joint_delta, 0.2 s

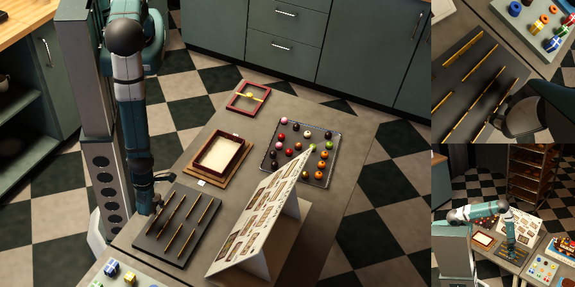R joints 86 67 106 7 36, 119 -388 61, 32 51 -80, -43 -67 -60, 0, tips 31 46 121, 20 38 68, 5 48 120. Torso joints 860. Base. Camera 228 -1265 1231, 6 70 -71, 100 -6 2

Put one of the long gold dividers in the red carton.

R493523477501502500t500500500i500500500 B500500500
